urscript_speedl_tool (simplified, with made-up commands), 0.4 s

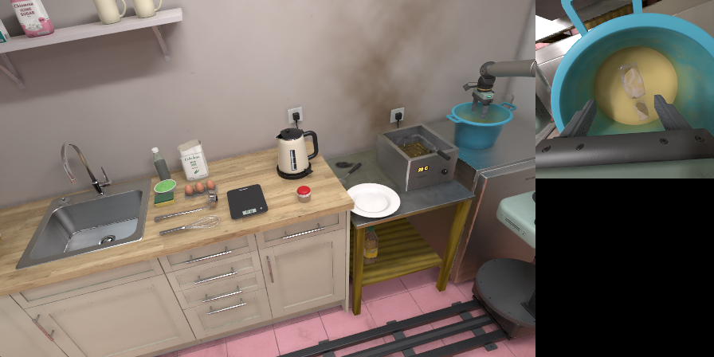R 998 841 1599, 0 100 -1, 2 1 100, 84. Base. Camera 1876, -7 57 82, 99 13 0

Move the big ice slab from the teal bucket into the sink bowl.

speedl(in_tool([-0.008, 0.023, 0.105, 0.00, 0.01, -0.58]), a=5)
rq_move(60)
set_base([0.000, 0.000, 0.000])
